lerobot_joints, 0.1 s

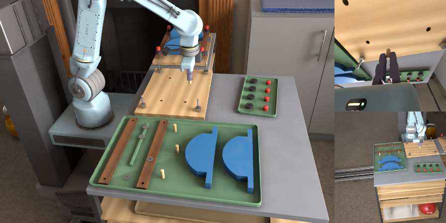R joints 10 13 17 113 -22 65 -9, 470 31 93, 0 -1 -100, -1 100 -1, 8. Torso joints 240. Base. Camera 638 -971 654, -21 79 -58, 98 21 -6
{"j1.pos": 9.8, "j2.pos": 12.8, "j3.pos": 16.6, "j4.pos": 112.7, "j5.pos": -22.3, "j6.pos": 64.6, "j7.pos": -8.9, "grip.pos": 12, "t1.pos": 239.5, "forward.pos": 0.0, "left.pos": 0.0, "turn_left.pos": 0.0}

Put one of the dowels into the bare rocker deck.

{"j1.pos": 4.1, "j2.pos": 14.1, "j3.pos": 18.3, "j4.pos": 113.0, "j5.pos": -22.6, "j6.pos": 62.9, "j7.pos": -0.6, "grip.pos": 0, "t1.pos": 239.5, "forward.pos": 0.0, "left.pos": -0.1, "turn_left.pos": 0.0}
